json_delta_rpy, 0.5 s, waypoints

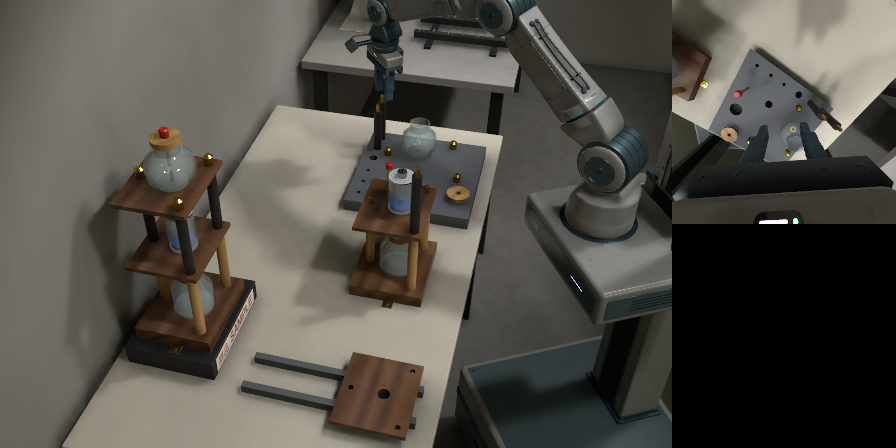R 386 -534 239, 0 0 -100, 16 -99 0, 44. Base. Camera 944 1205 1325, -18 -75 -64, -97 25 -2

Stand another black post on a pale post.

{"arm": {"position": {"x": -14.6, "y": -88.9, "z": -52.8}, "rotation": {"roll": -0.5, "pitch": -0.3, "yaw": 2.8}}, "base": {"forward": -0.1, "left": 0.0, "turn_left": 0.0}}
